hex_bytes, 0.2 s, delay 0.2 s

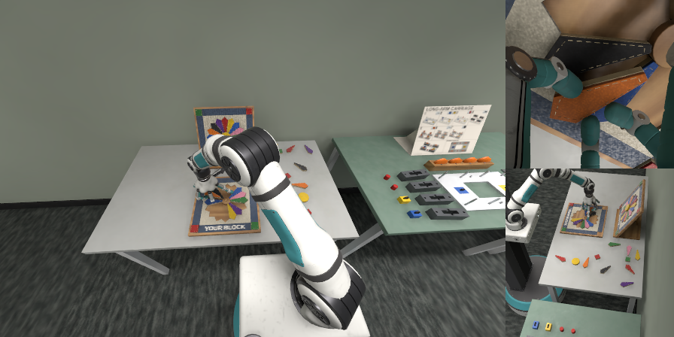R -218 756 476, 2 100 0, -21 0 -98, 29, tips 0 -24 133, 105 -34 136, 13 17 132, -13 19 133, -103 -34 137. Base. Camera 797, 0 75 66, 100 0 0

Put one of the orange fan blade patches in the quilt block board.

8317F784A7F1803801D62800800800800800800800800800800800800800800800800800800
